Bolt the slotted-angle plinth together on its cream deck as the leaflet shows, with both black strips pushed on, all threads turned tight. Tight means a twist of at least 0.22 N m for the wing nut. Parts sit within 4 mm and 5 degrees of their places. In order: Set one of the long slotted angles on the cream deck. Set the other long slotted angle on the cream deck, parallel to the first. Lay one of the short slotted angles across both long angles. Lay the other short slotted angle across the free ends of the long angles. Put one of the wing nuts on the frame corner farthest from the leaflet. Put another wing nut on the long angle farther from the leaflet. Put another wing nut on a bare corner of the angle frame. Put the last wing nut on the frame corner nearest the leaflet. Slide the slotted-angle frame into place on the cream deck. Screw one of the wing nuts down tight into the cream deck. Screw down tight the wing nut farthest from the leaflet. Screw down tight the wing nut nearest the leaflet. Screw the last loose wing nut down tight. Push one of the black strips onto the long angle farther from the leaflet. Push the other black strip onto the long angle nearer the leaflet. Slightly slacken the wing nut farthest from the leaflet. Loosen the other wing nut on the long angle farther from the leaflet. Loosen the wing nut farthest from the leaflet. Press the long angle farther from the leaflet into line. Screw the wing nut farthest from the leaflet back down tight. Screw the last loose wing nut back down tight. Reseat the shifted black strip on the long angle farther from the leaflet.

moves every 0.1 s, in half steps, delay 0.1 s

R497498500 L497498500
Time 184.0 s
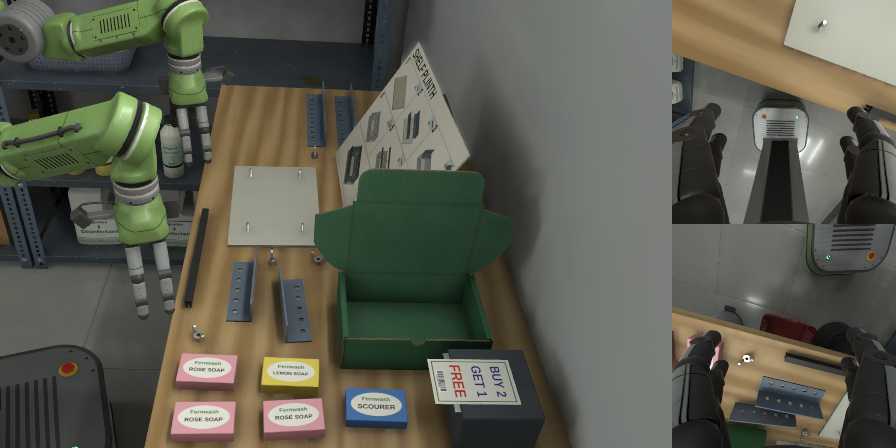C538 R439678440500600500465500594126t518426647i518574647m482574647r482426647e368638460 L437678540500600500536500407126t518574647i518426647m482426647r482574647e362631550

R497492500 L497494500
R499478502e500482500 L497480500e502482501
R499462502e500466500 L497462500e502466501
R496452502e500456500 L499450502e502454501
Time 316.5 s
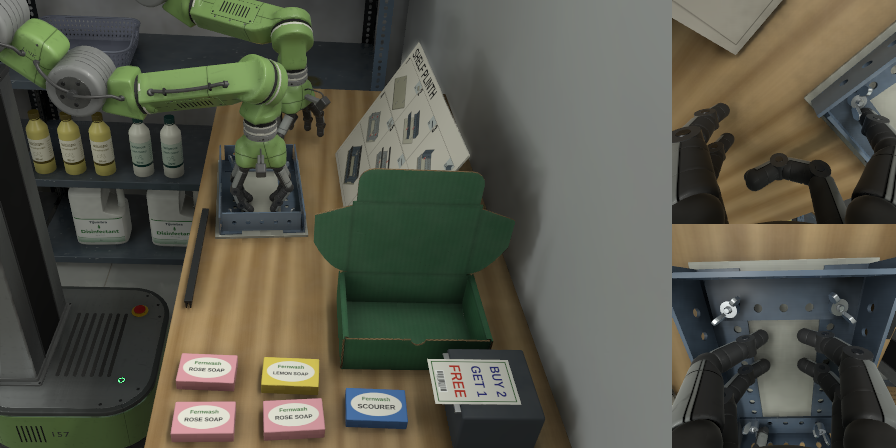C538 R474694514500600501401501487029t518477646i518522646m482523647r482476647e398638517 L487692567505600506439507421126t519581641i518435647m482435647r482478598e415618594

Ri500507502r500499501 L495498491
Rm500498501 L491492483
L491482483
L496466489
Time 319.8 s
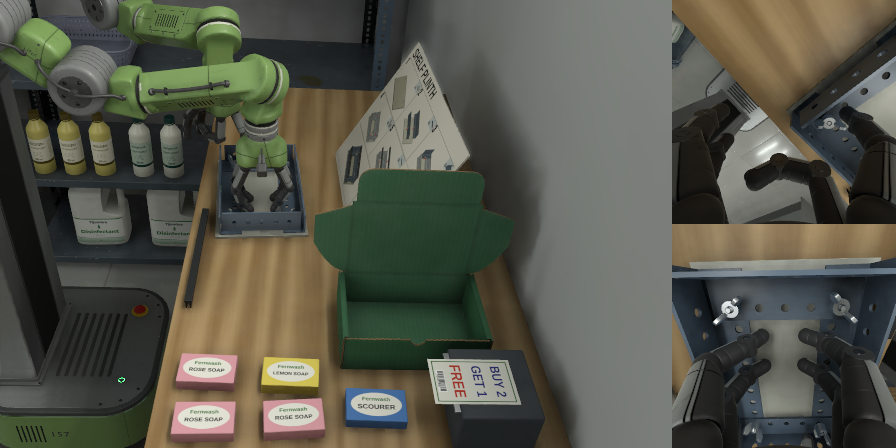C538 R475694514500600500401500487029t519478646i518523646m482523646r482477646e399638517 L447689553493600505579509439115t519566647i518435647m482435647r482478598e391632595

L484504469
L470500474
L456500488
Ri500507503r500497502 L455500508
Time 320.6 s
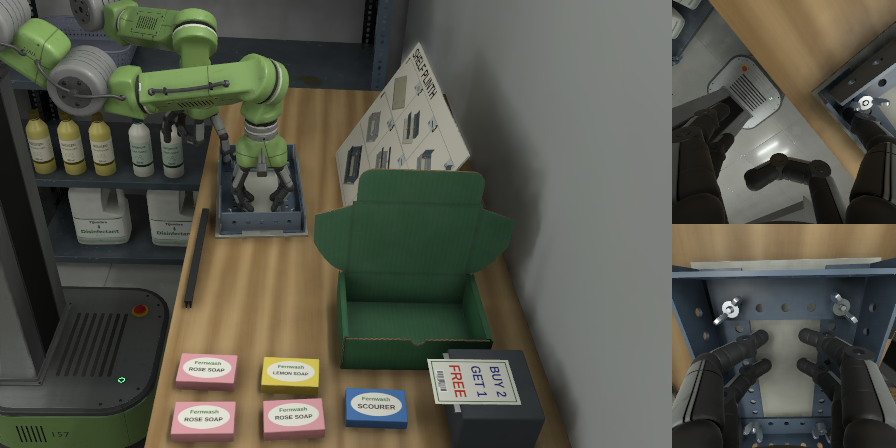C538 R475694514501600500401501487030t518477646i518523647m482522647r482477647e398638517 L437690553494600505579508439118t518568646i518435647m482435647r482478598e383635598

Rm500499501r500497501 L550502511
L550502491
L538500474
L514500463
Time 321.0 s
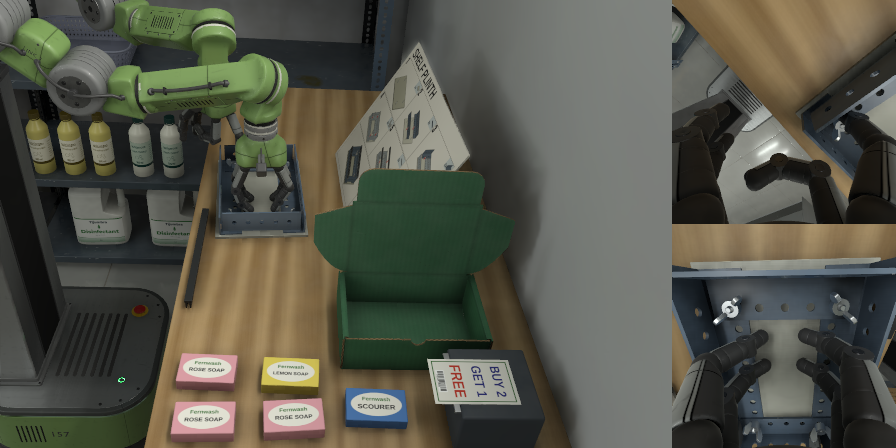C538 R475694514501600500401501487030t518477646i518523647m482522647r482477647e398638517 L446690554493600505579509439111t518562648i518435647m482435647r482478598e388634597

Rm500500501 L490502461
L466502473
Rr500496501 L455502489
L454500509
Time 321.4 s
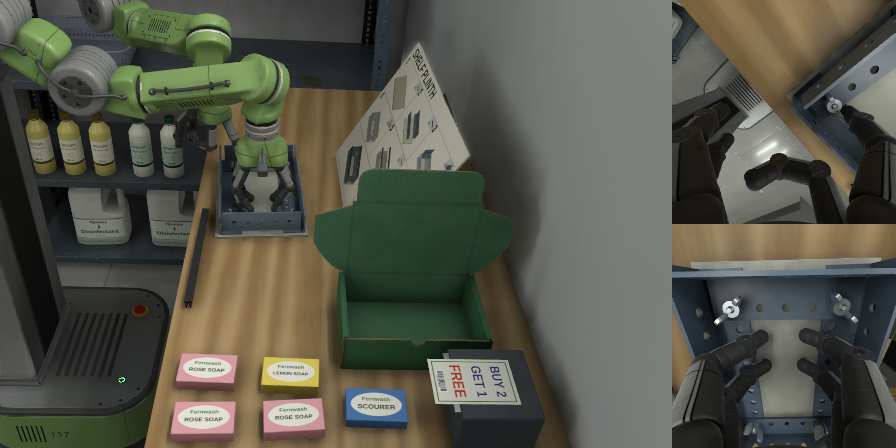C538 R475694514500600500401500487031t518477646i518524647m482522647r482478647e399638517 L444690548493600505579508439115t519566647i518435647m482435647r482478598e389633594

L469500526
Rm500500501 L493502538
Rr500496501 L517504537
Ri500507503m500501501e490512500 L538504526e517488501
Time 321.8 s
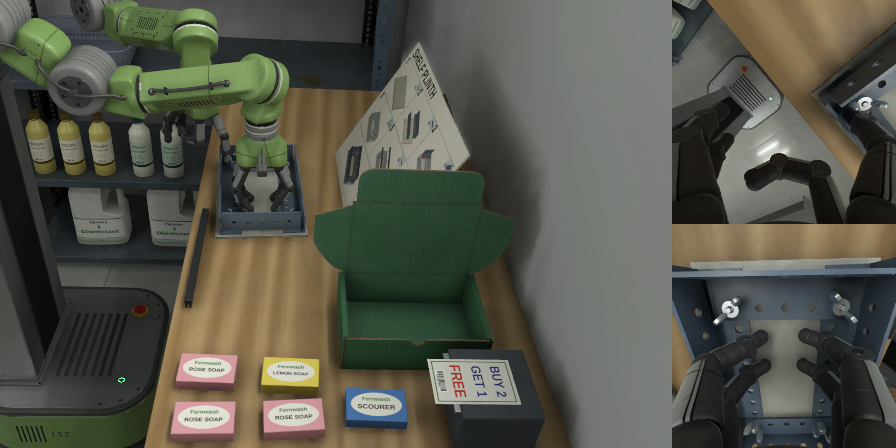C538 R475694514500600500401500487030t518477646i518523647m482522646r482477647e399638517 L438690553494600505579508439118t518568646i518435647m482435647r482478598e384635598

L551502510
Rm500502501 L550500489
L535500472
Rm500503501 L513500462
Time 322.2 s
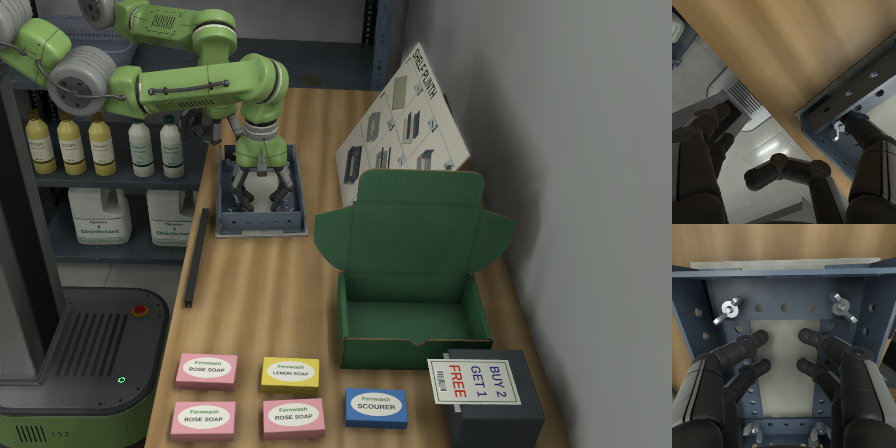C538 R475694514501600500401500487030t518477646i518523647m482522646r482477646e399639517 L446690554493600505579509439111t518562648i518435647m482435647r482478598e389633597

L486502463
L463502476
L452500493
L454500512
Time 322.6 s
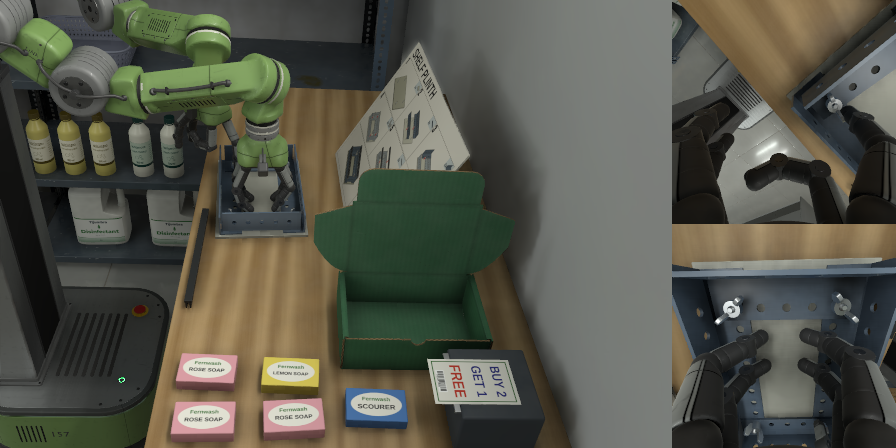C538 R475694514500600500401500487031t518477646i518524647m482523646r482477646e399639517 L442690548494600505579508439117t519568646i518435647m482435647r482478598e389633594

L470502528
L494504536
Ri500505502 L520502536
L541502525
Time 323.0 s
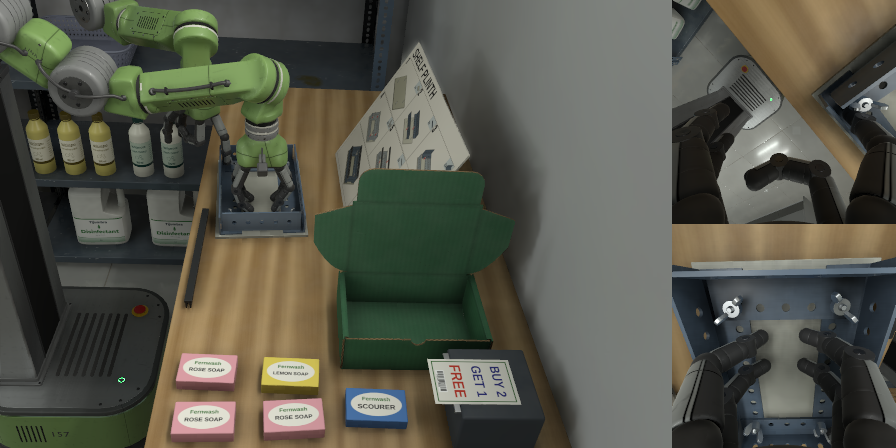C538 R475694514500600500401500487031t518477646i518524647m482522646r482477646e399639517 L438690553494600505579508439117t518568646i518435647m482435647r482478598e383635599

L551502507
L548500485
Rm500503502r500497502 L532500469
Ri500505503 L507500462
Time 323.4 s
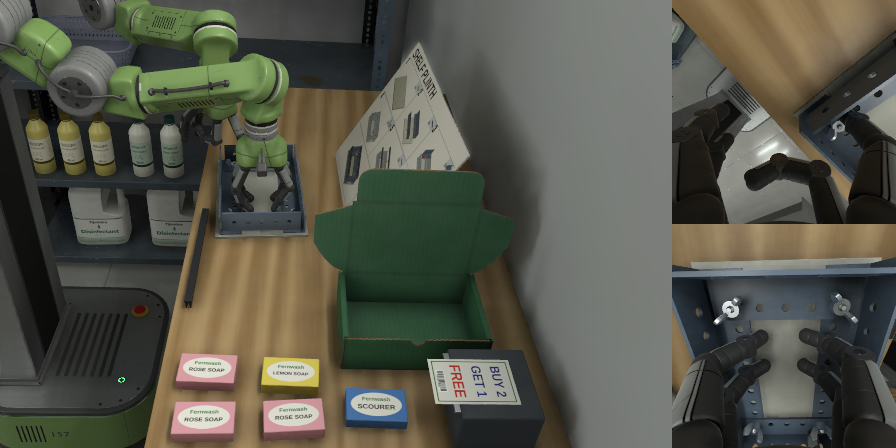C538 R475694514501600500401501487031t518477646i518524646m482522646r482477646e398639517 L446691553493600505579509439111t518562647i518435647m482435647r482478598e389633597

Rm500503502 L482502465
L460500476
L452500493
L455502515
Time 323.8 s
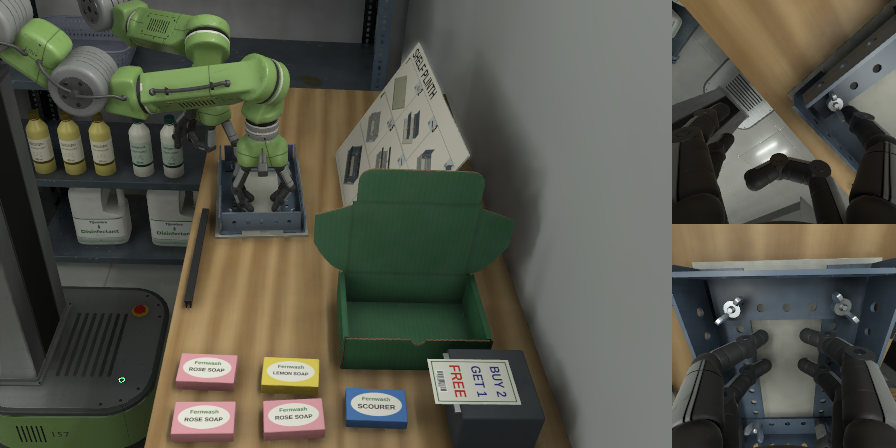C538 R475694514500600500401500487031t518477646i518524647m482523647r482478647e399639517 L442690547494600505579508439117t519568646i518435647m482435647r482478598e389633594

L472502532
Ri500503502 L499502540
Rr500496501 L524502534
L545502521
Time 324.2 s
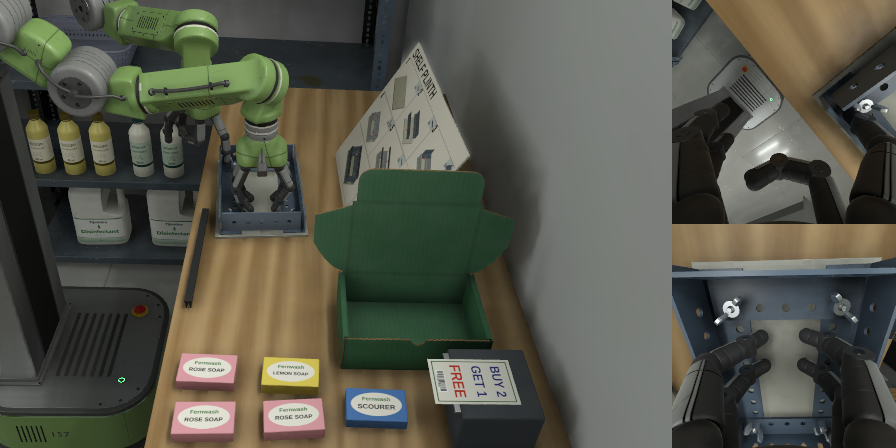C538 R475694514501600500401501487031t518477646i518524647m482522647r482477647e399639517 L438690554494600505579508439117t518568646i518435647m482435647r482478598e383635599

Rr500496501 L552502503
L547502483
Ri500504503m500504502 L529502470
Rr500497501 L503500461
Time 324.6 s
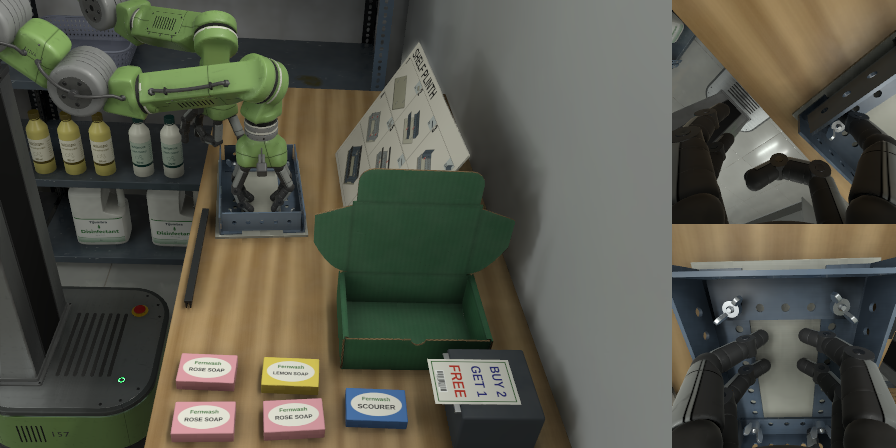C538 R475694514501600500401501487030t518477646i518523647m482522646r482477647e398639517 L447691553493600505579509439111t518562647i518435647m482435647r482478598e389633596

Rm500504501 L482500465
L475502477
Rm500504501 L475504493
L478504503
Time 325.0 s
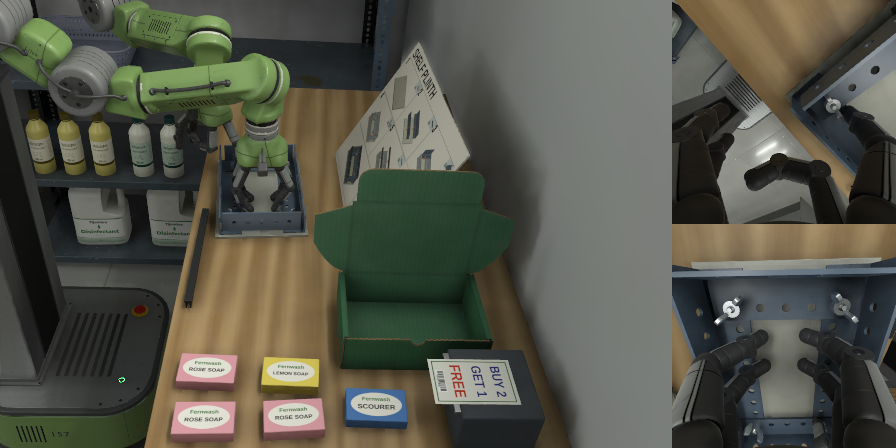C538 R475694514500600500401500487031t518477646i518524647m482523646r482477647e399639517 L443691548494600505579508440116t519567646i518435647m482435647r482478598e390633594

Ri500503502 L481504508
L484506508
Ri500502502m500504502 L485506509
L484506510
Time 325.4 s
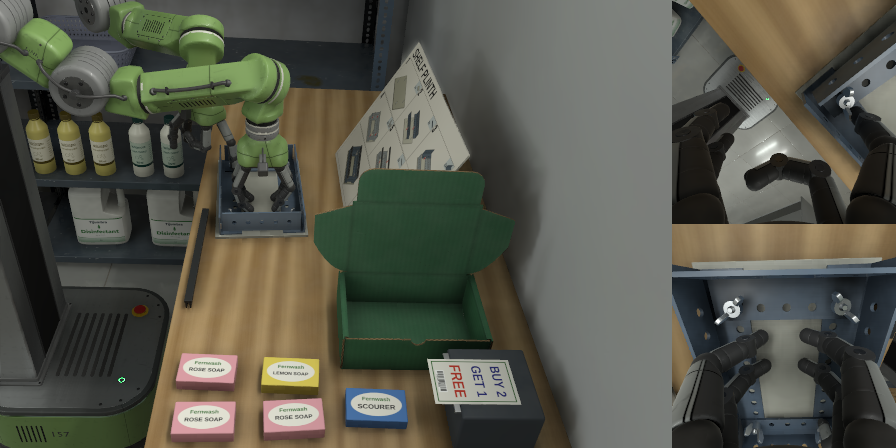C538 R475694514500600499401500487032t518477646i518524647m482523646r482477646e399639517 L441691549494600505579508439123t519574644i518435647m482435647r482478598e387634595

Rr500496502 L484508510
L485508509
Ri500501502 L485508509
L485508509
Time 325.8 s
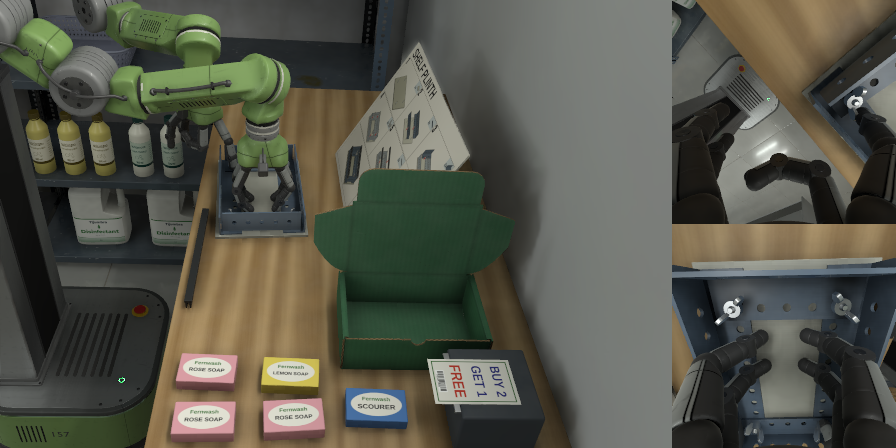C538 R475694514500600500401500487032t518477646i518525647m482523646r482478647e399639517 L439692550494600505579507439126t519578642i518435647m482435647r482478598e385635597

Ri500500502
L489508507
Rr500495502
Ri500499502
hold
R490520500 L493506505
R490502500i500499502 L501504498
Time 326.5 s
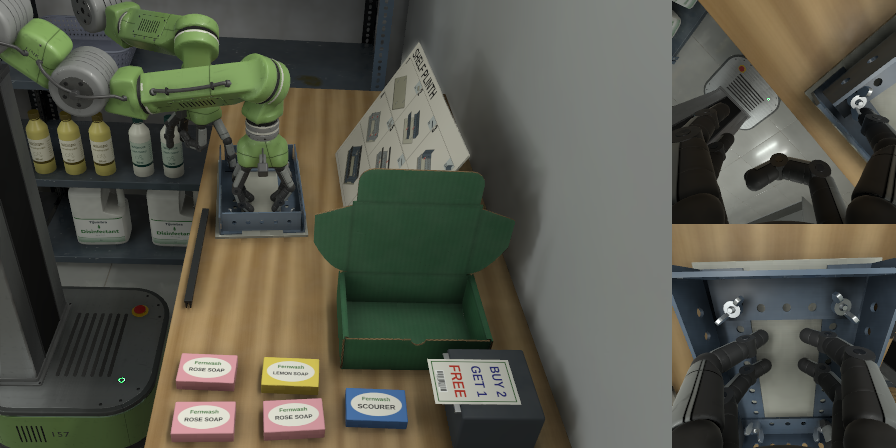C538 R475694514500600500401500487031t518477646i518524647m482523647r482477647e399639517 L439692550495600504579507439126t519581641i518435647m482435647r482478598e384635598

R492478501 L509498492
R494444501 L517492488
R496424502i500500499m500498499r500501499 L517482491
R495434503r500503498 L508470496
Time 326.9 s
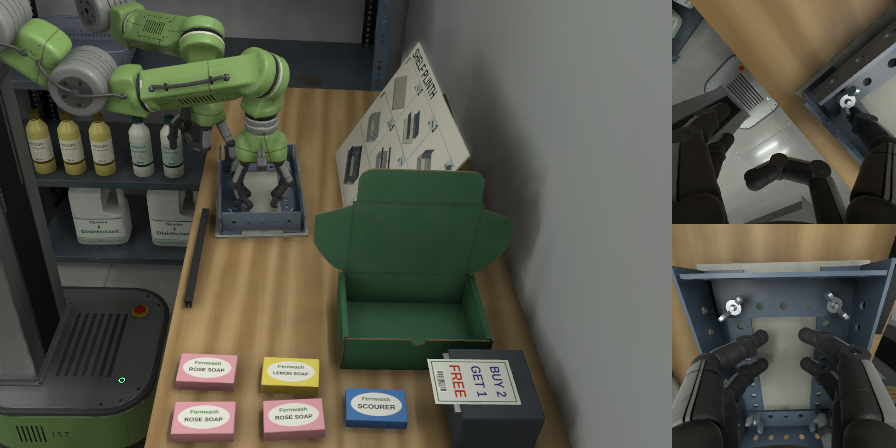C538 R475689514500600500401500487031t518477646i518523649m482526648r482473648e398637517 L441691548493600505579508439118t519569646i518435647m482435647r482478598e387634595

R495454503i500500498m500497498r500504498 L500458500
R498478503m500498499r500502499 L498448503
L500446503
L502454501
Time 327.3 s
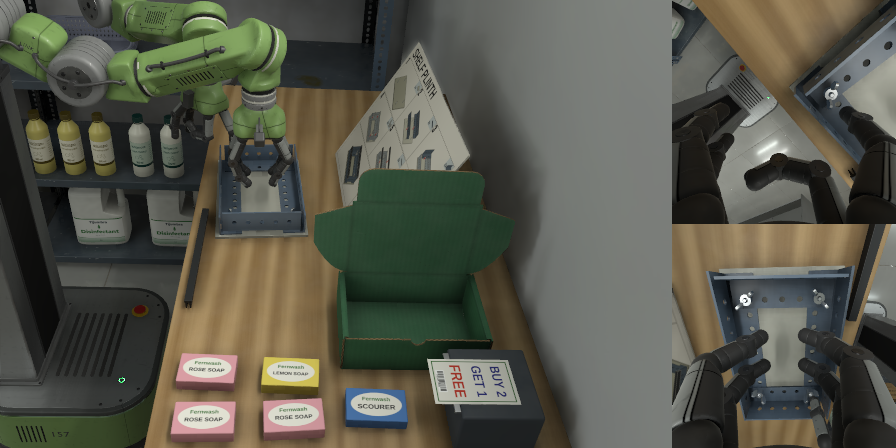C538 R474679514500600500401500487030t518477646i518523647m482523647r482477646e399634517 L442683547493600505579508439115t519566647i518435647m482435647r482478598e388630594

L499468502
L497484500
R497498500 L496496502
hold
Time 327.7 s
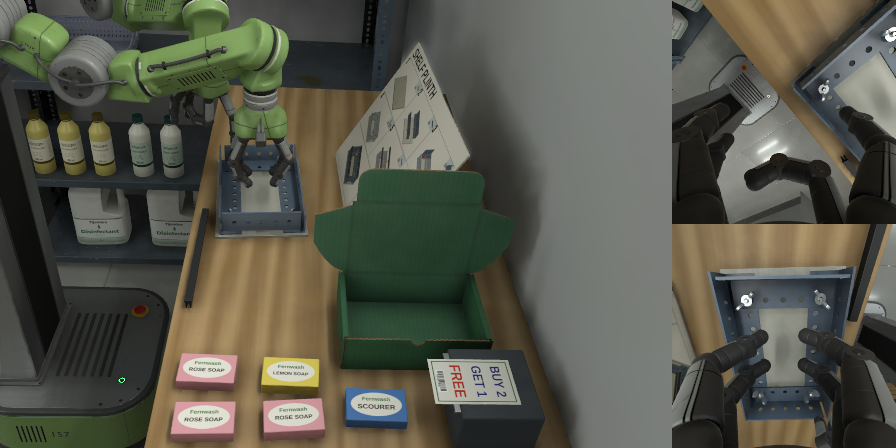C538 R474679514500600500401500487030t518477646i518523646m482523646r482477646e399633517 L443676547493600505579508439115t519566647i518435647m482435647r482478598e389627594

hold
hold
hold
R498498506 L496500502
L495498503
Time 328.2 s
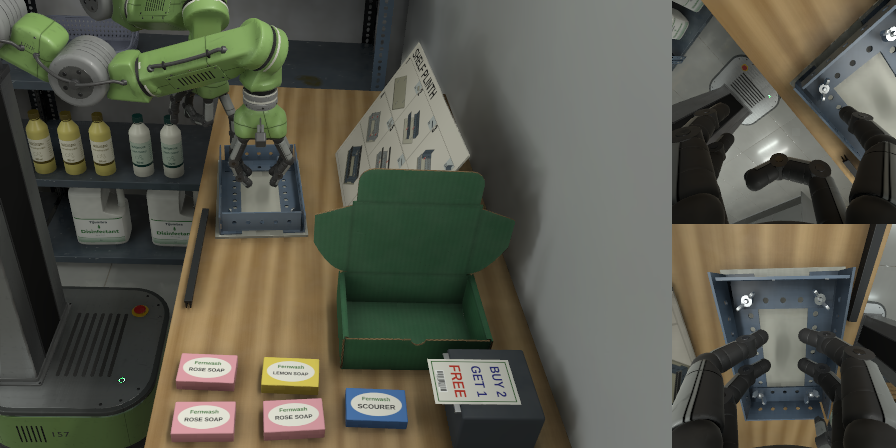C538 R474679514500600500401500487030t518477646i518523646m482523646r482477646e399633517 L443676547493600505579509439115t519566647i518435647m482435647r482478598e389627593

hold
hold
hold
R488498486500502500500
R475494467500504500500
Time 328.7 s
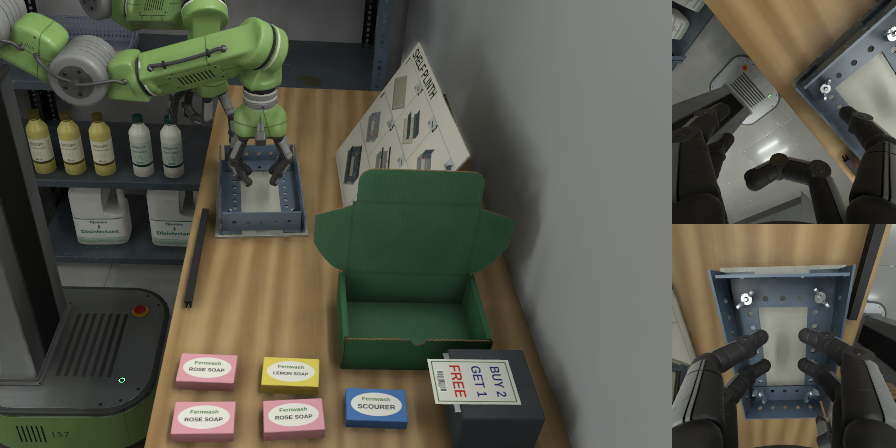C538 R474679514500600500401500487030t518477646i518523646m482523646r482477646e399633517 L442676547493600505579509439115t519566647i518435647m482435647r482478598e389627594

R460492445500506500500 L497500500
R451490427500506500500
R443494414500506500500
R440498409500506500500
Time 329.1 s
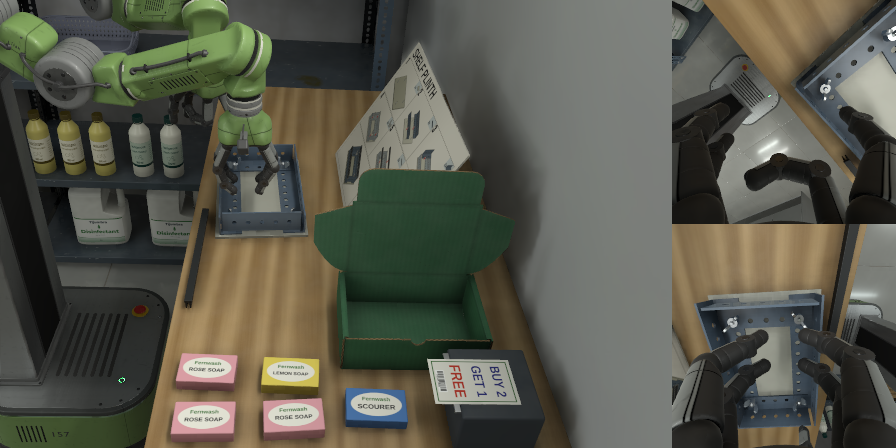C538 R467678503500600501400500491030t518477646i518523646m482523646r482477646e393634515 L442676547493600505579509439115t519566647i518435647m482435647r482478598e389627594

R440508406499506502500
R443518411
R455534428497502500500
R469546449
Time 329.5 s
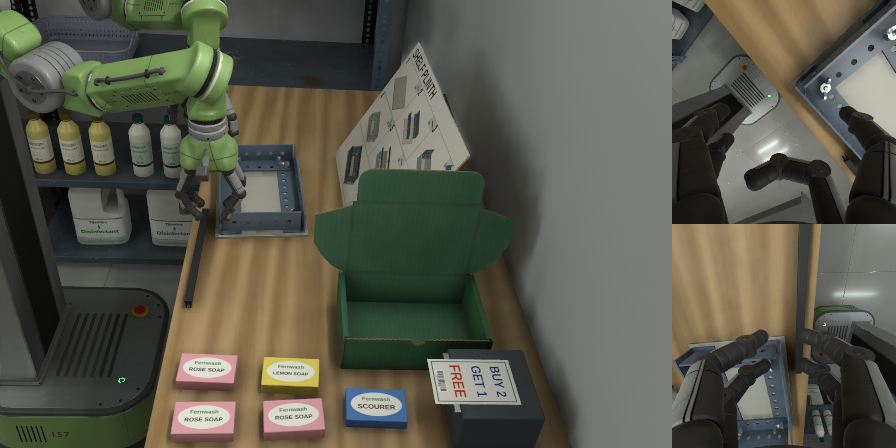C538 R455679484500600501400500495030t518477646i518523646m482523646r482477646e385635511 L442676547493600505579509439115t519566647i518435647m482435647r482478598e389627594

R481546472
R492536488
R496520499
hold
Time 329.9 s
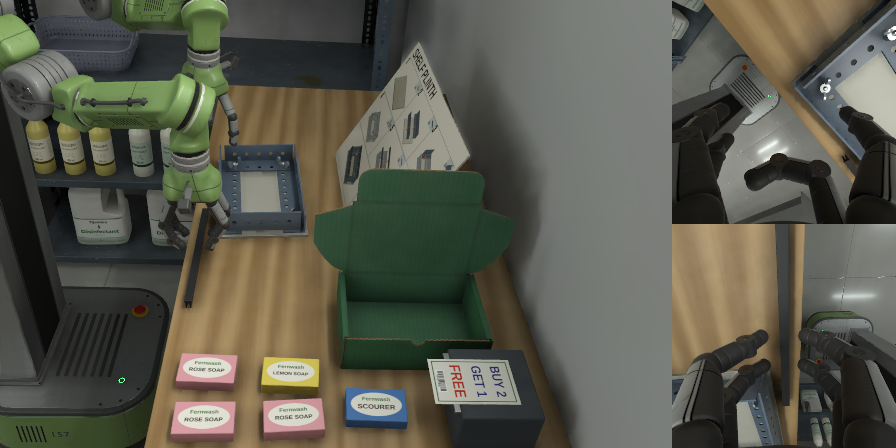C538 R451689476500600500400500495030t518477646i518523646m482523646r482477646e382638510 L442676547493600505579509439115t519566647i518435647m482435647r482478598e389627594

hold
hold
hold
R497510500t500505500i500495500m500495500r500505500
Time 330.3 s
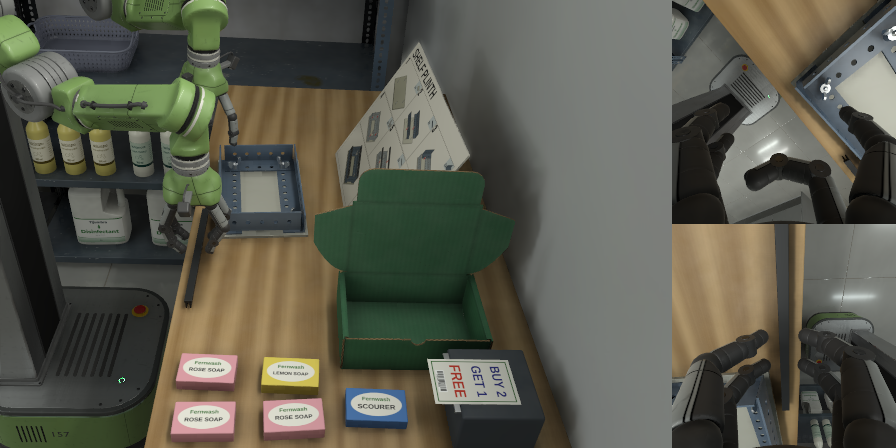C538 R450690476500600500400500495030t518477646i518523646m482523646r482477646e382639511 L442676547493600505579509439115t519566647i518435647m482435647r482478598e389627594

R498520499
R500524500500502500500t500505500m500495500r500505500
R499522502t500505500i500495500m500495500r500505500
R498518503t500505500i500495500m500495500r500505500
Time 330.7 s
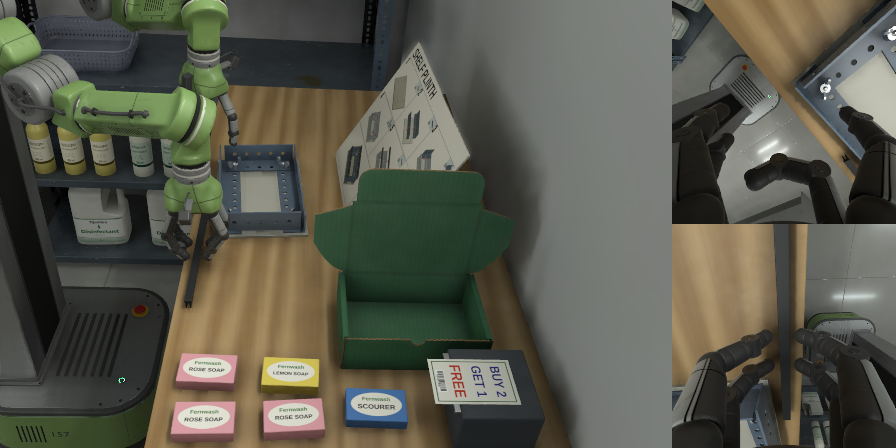C538 R451694476500600500400500496020t518482646i518519646m482518646r482481646e382640511 L442676547493600505579509439115t519566647i518435647m482435647r482478598e389627594

R498510503t500505500i500495500m500495500r500505500
Rt500505500i500495500m500495500r500505500
R497500500t500505500i500495500m500495500r500505500
Rt501500500i500498500m500495500r500505500
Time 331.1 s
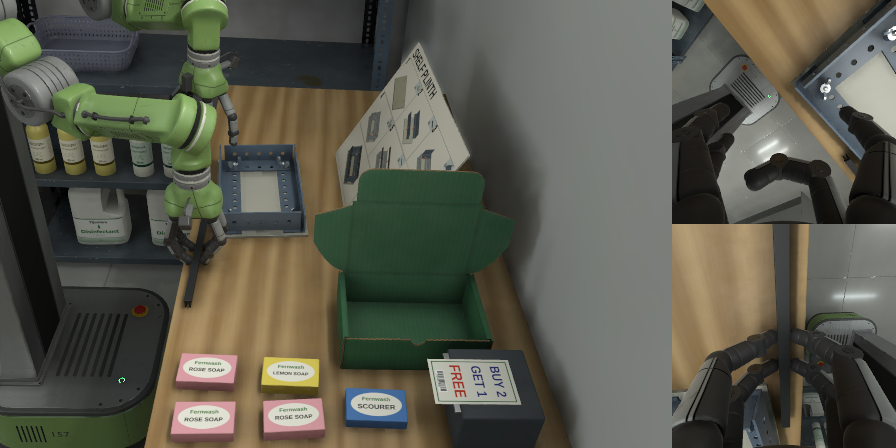C538 R450696476500600500400500496010t518488647i518514647m482513647r482487647e382641511 L442676547493600505579509439115t519566647i518435647m482435647r482478598e389627594

Rt500505498i500492497m500492497r500508497
R499498502t500516492i500476488m500477488r500523488 L499498504
R499484502t500526485i500464477m500465477r500535477 L505494517
R499462504500498500500t500527484i500464476m500464475r500536475 L512488533
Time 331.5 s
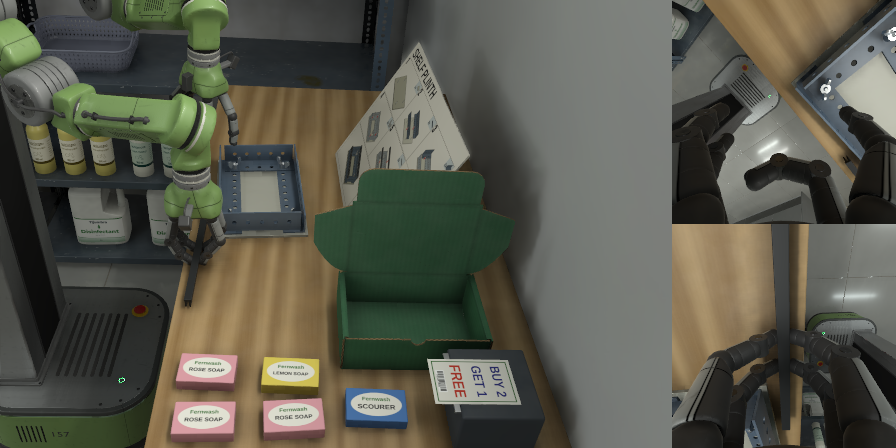C538 R450696476500600500400500496004t518490646i518510646m482510646r482490646e382641511 L442676548493600505579509439115t519566647i518435647m482435647r482478598e389627594

R503438515500490500500m500465476r500535476 L520480555
R510422529500478500500t500525485m500465477r500535477 L525476568
R520418555500462500500 L525484568
R526424577500454500500 L524500560
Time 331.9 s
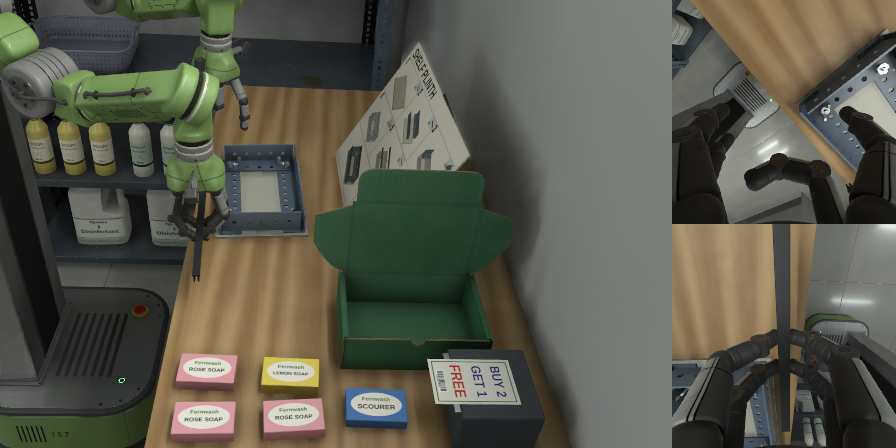C538 R452682480500600500401500485002t518491645i518510645m482509645r482491645e383637511 L447672559493600505579508439115t519566647i518435647m482435647r482478598e389625598

R521436596500468500500 L516518538
R509448607502492501500 L506524518
R491468613502514501500 L499518504
R480488609502530501500
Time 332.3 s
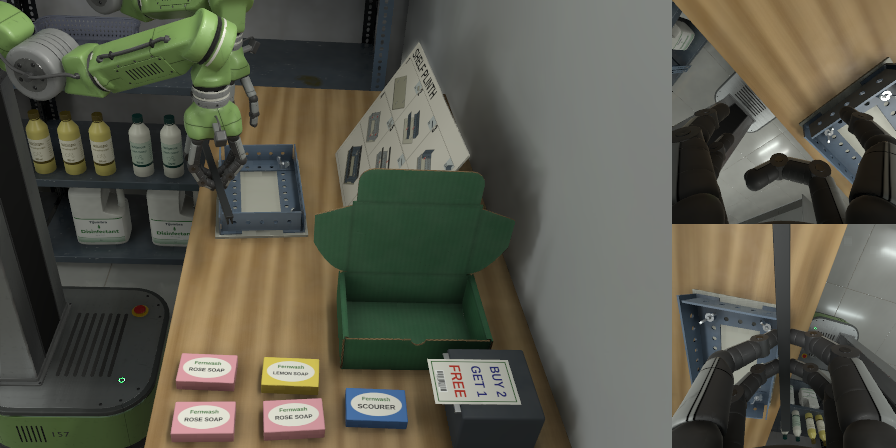C538 R456670500500600500405500468002t518491645i518510645m482509645r482491645e384630515 L451675566493600505579509439115t519566647i518435647m482435647r482478598e389626601

R471522584503528500500
R470550553503520500500
R480558525
R493546509500504500500
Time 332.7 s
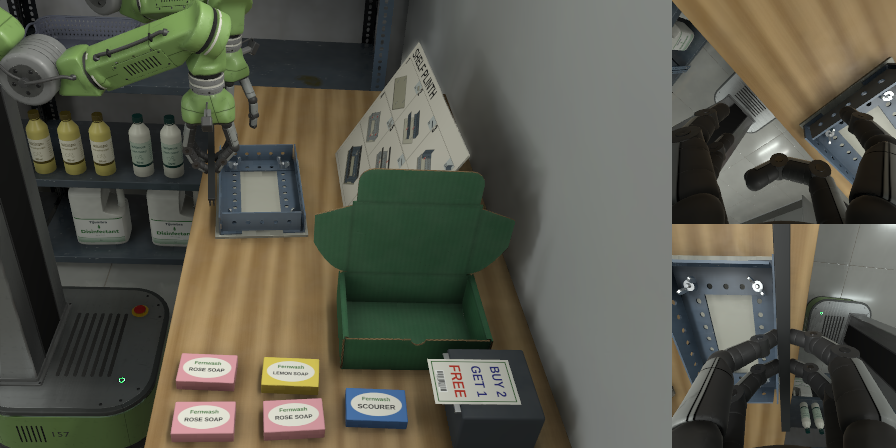C538 R451676516500600500401500485002t518491645i518510645m482509645r482491645e378635518 L450676566493600505579509439115t519566647i518435647m482435647r482478598e389627601

R496526502
hold
hold
hold
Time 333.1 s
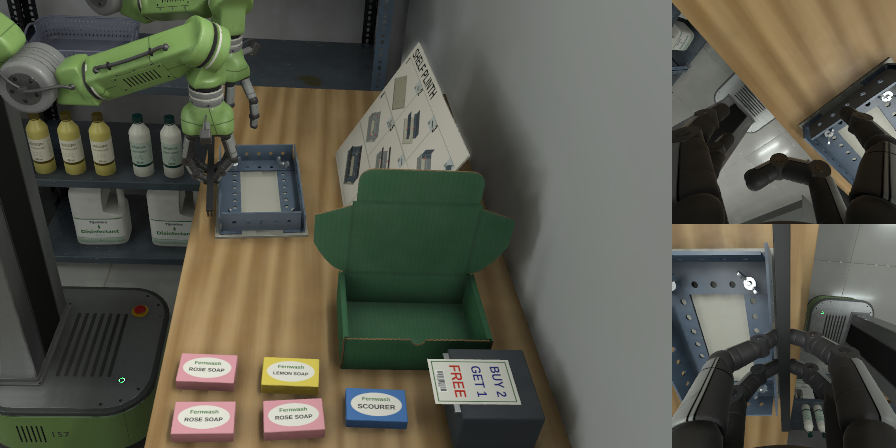C538 R451681516500600500401500486002t518491645i518510645m482509645r482491645e376639518 L451676566493600505579509439115t519566647i518435647m482435647r482478598e389626601

hold
R499498502
L497498500
hold
hold
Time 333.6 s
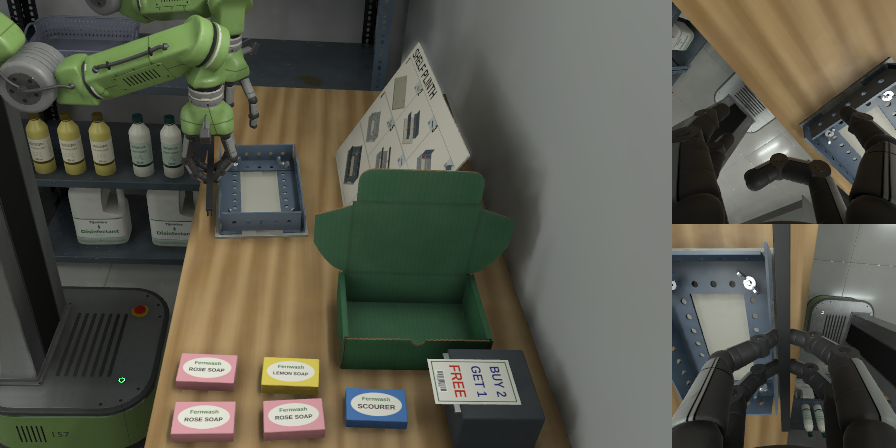C538 R451681516500600500401500486002t518491645i518510645m482509645r482491645e376639518 L450676566493600505579509439115t519566647i518435647m482435647r482478598e389626601

hold
R504500514
R513502526 L499498502
R515508530
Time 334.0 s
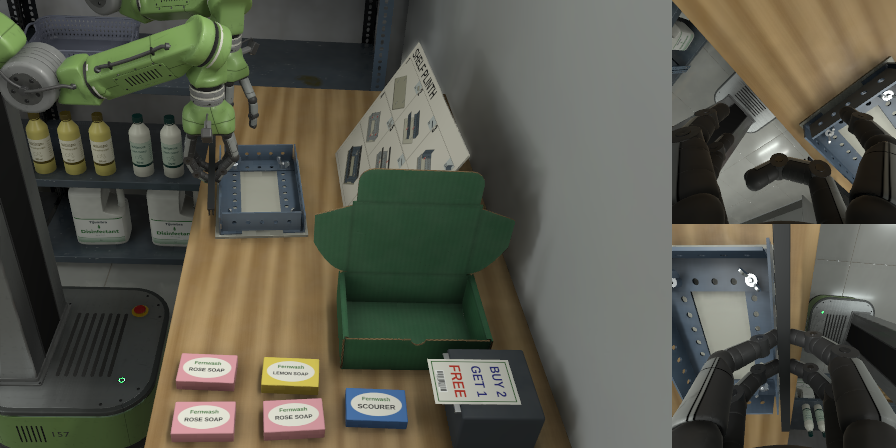C538 R451681517500600500401500486002t518491645i518510645m482509645r482491645e377639519 L450676566493600505579509439115t519566647i518435647m482435647r482478598e389626601

R511514524
R504518514
R499516504
R497516500
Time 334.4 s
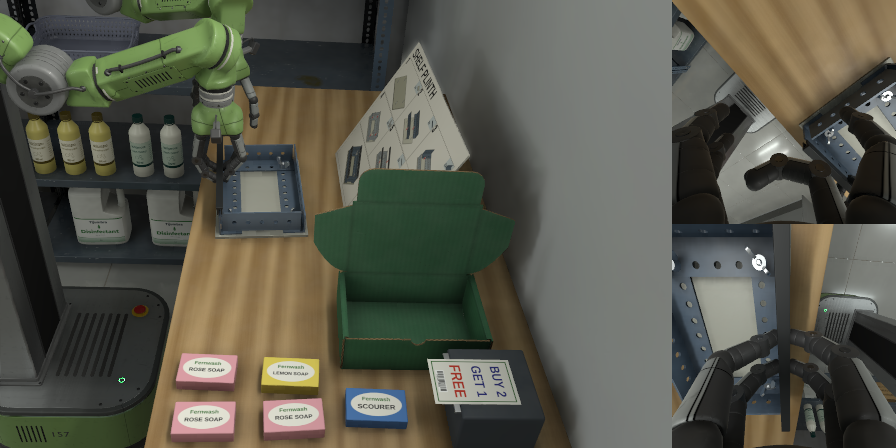C538 R454684522500600500401500486002t518491645i518510645m482509645r482491645e379640519 L451676566493600505579509439115t519566647i518435647m482435647r482478598e389626601

R497516500
R497516500
R497516500
R497516500
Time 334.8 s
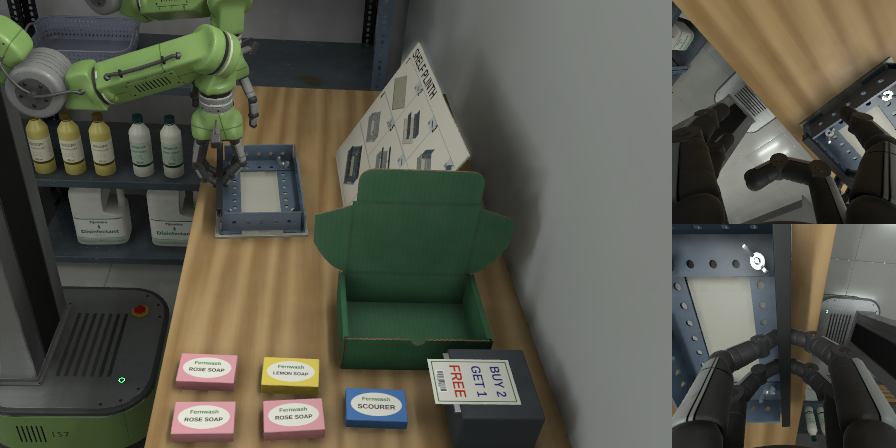C538 R454687522501600499401501486002t518492645i518510645m482510645r482491645e379641519 L450675566493600505579508439115t519566647i518435647m482435647r482478598e389626601

hold
hold
R497508500
R497502500
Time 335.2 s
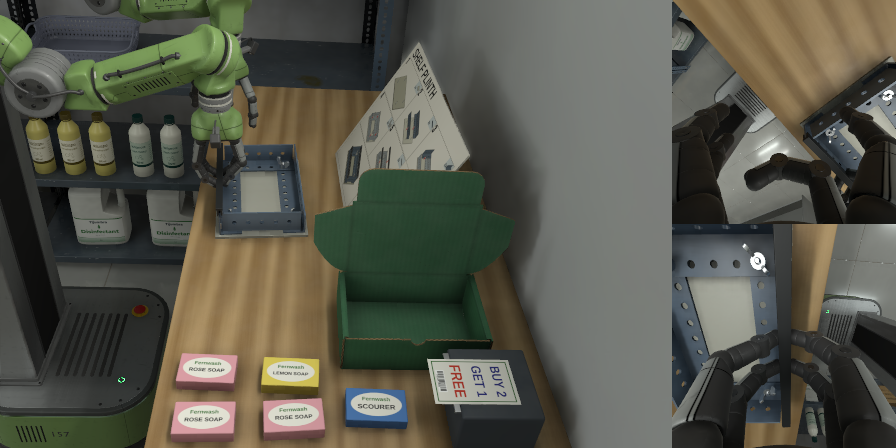C538 R454687522501600499401501486002t518492645i518510645m482510645r482491645e379642519 L450675566493600505579508439115t519566647i518435647m482435647r482478598e389626601

R497498500
R494494501
R494494501503502500500
hold
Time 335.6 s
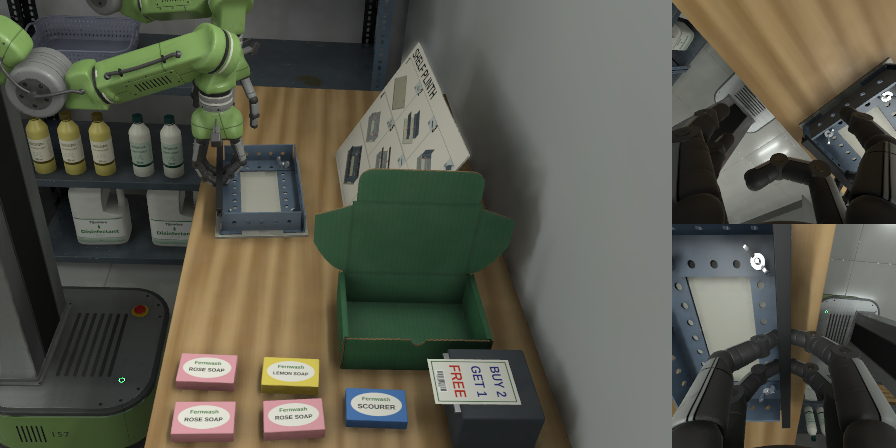C538 R454686522501600499401500486002t518492645i518510645m482510645r482491645e378641519 L451676566493600505579509439115t519566647i518435647m482435647r482478598e389626601

R496502499
R497506500
R497510500
R496510502
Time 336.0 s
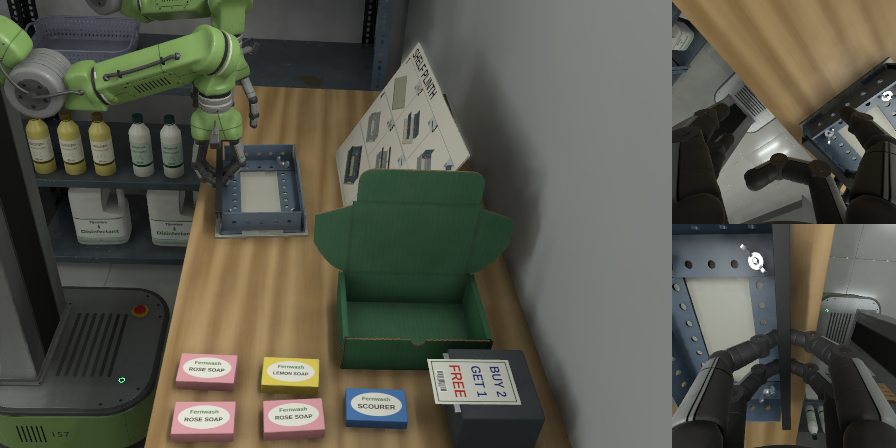C538 R454687522501600500401501487002t518491645i518510645m482510645r482491645e378642519 L450676566493600505579509439115t519566647i518435647m482435647r482478598e389626601

R497508500
R497506500
hold
hold
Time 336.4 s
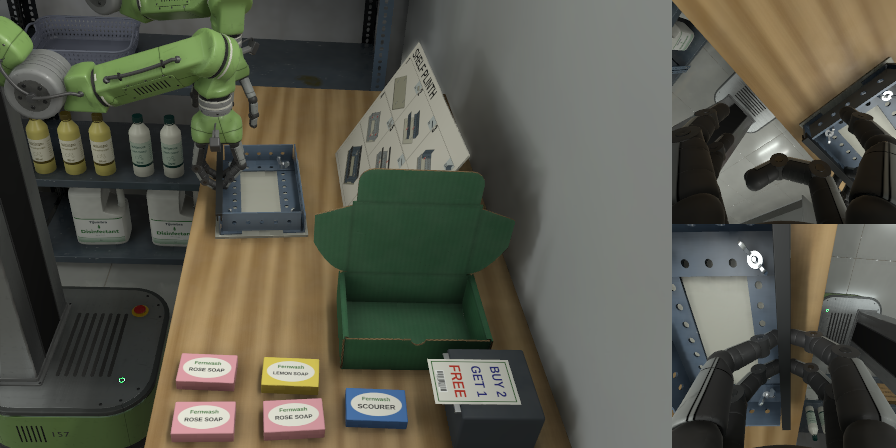C538 R454688522501600500401501486002t518491645i518510645m482510645r482491645e378642519 L450675566493600505579509439115t519566647i518435647m482435647r482478598e389626601

hold
Rt500513493i500480490m500480490r500519490
R497502500t500499500i500499500m500499500r500501500
R497500500i500501500m500501500r500499500
R497500500t500499500i500501500m500501500r500499500
R497498500t500499500i500501500m500501500r500499500
R497496500t500498500i500502500m500502500r500498500
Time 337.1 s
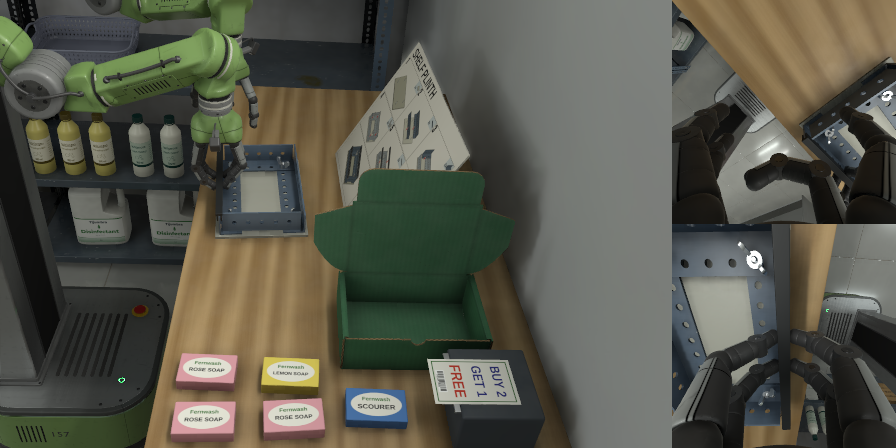C538 R454688522501600500401501486006t518489645i518512646m482512646r482489646e378642519 L450676566493600505579509439115t519566647i518435647m482435647r482478598e389626601

R497494500t500491500i500509500m500509500r500491500
R497490500t500490500m500509500r500490500
R499472502t500493501i500507501r500492501
R499454502
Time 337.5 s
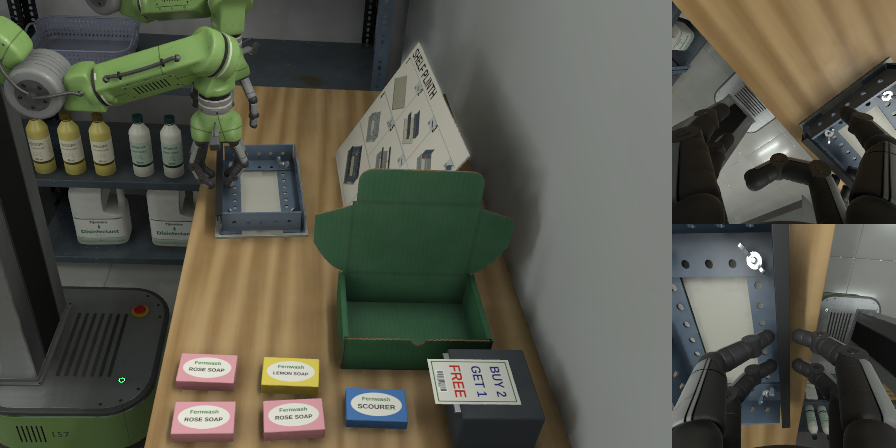C538 R454687522501600500401501487021t518481646i518518646m482518646r482482646e378642519 L450676566493600505579509439115t519566647i518435647m482435647r482478598e389626601

R499446502i500502501m500502501
R497452500
R497468500
hold
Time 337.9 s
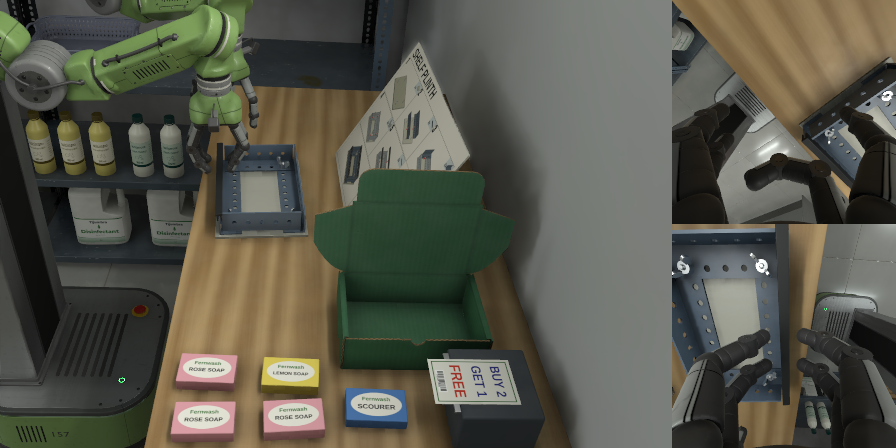C538 R454677522501600500401501487027t518479646i518521647m482522647r482478647e379637519 L450676566493600505579509439115t519566647i518435647m482435647r482478598e389626601

hold
R499500502
hold
B502501493
B506504482
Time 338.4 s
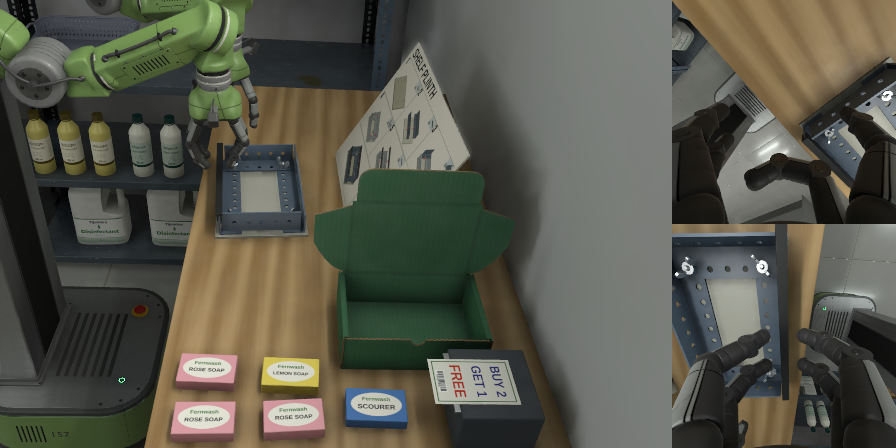C538 R454676522501600500401501487027t518479646i518522647m482522647r482478647e380636519 L450676566493600505579509439115t519566647i518435647m482435647r482478598e389626601

B510507468
B514510455
B518511444
B522513435
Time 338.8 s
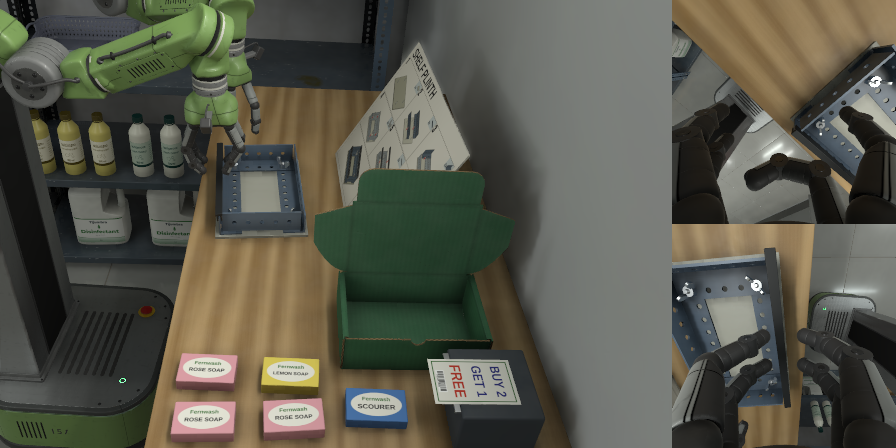C538 R453676515501600500400501495027t518479646i518522647m482522647r482478647e379636519 L453675559494600506573508433115t519566647i518435647m482435647r482478598e396626600

B524514429
B525515424
B525515422
B525515422
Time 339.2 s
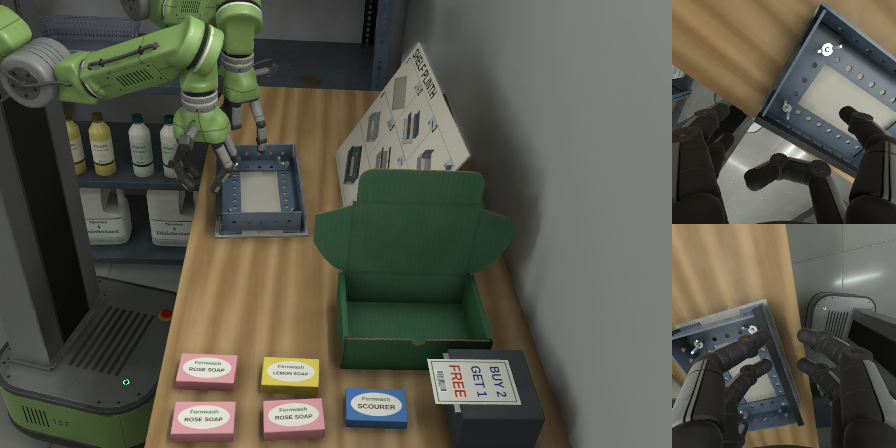C538 R450676500501600500401501515027t518479646i518522647m482522647r482478647e378636519 L460676543495600507558509419115t519566647i518435647m482435647r482478598e411626594

B524514426
B522513432
B520512439
B516510449
